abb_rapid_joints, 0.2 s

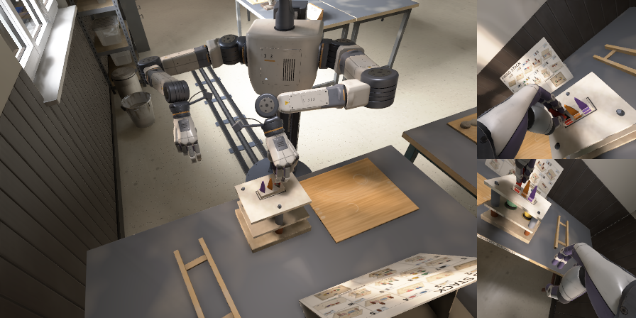R joints 79 64 -72 114 75 -65 23, 540 -231 203, 0 0 -100, 88 48 0, 40, tips 15 19 124, 24 74 125, 6 74 125, -10 40 66, -21 39 59. L joints 100 20 -97 94 61 -100 108, 605 80 220, 5 4 -100, -80 -59 -7, 0, tips 15 -39 124, 24 -55 125, 6 -53 125, -10 -43 56, -22 -41 51. Torso joints 650. Base. Camera 1163 162 878, -66 -25 -71, -27 96 -8
T_ROB_R: MoveAbsJ [79.1,63.7,-71.8,114.3,75.1,-65.2,23.2], vmax, fine, tool0;
T_ROB_R: g_MoveTo 40.3;
T_ROB_R: Set_thumb [15.1,19.1,123.9];
T_ROB_R: Set_index [23.8,74.5,125.2];
T_ROB_R: Set_middle [6.2,74.4,125.1];
T_ROB_R: Set_ring [-9.9,39.8,65.9];
T_ROB_R: Set_little [-21.1,39.4,59.3];
T_ROB_L: MoveAbsJ [100.3,20.0,-96.9,94.1,60.9,-99.8,107.5], vmax, fine, tool0;
T_ROB_L: g_MoveTo 0.5;
T_ROB_L: Set_thumb [15.2,-38.5,123.9];
T_ROB_L: Set_index [24.1,-54.6,125.4];
T_ROB_L: Set_middle [5.9,-53.4,125.0];
T_ROB_L: Set_ring [-9.9,-42.5,56.4];
T_ROB_L: Set_little [-22.0,-41.5,51.1];
Set_torso [650.0];
Set_base [0.0,0.0,0.0];

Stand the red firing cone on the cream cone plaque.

T_ROB_R: MoveAbsJ [79.1,63.8,-71.8,114.4,75.2,-65.1,23.2], vmax, fine, tool0;
T_ROB_R: g_MoveTo 40.5;
T_ROB_R: Set_middle [6.1,74.8,125.1];
T_ROB_R: Set_ring [-9.9,39.7,65.7];
T_ROB_R: Set_little [-21.3,39.5,58.7];
T_ROB_L: MoveAbsJ [100.0,19.7,-97.1,93.8,60.3,-99.4,107.7], vmax, fine, tool0;
T_ROB_L: g_MoveTo 0.1;
T_ROB_L: Set_thumb [15.2,-45.5,121.9];
T_ROB_L: Set_index [23.1,-50.6,123.4];
T_ROB_L: Set_middle [6.0,-50.4,124.0];
T_ROB_L: Set_ring [-9.9,-42.4,56.4];
T_ROB_L: Set_little [-21.7,-41.5,51.1];
Set_base [0.1,0.0,0.0];
